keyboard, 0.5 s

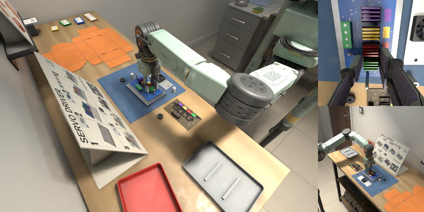R -33 512 523, 0 100 0, 76 0 65, 30. Base. Camera 564, 1 78 62, 100 -1 0

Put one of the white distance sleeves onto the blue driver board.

> d12 r28 w1
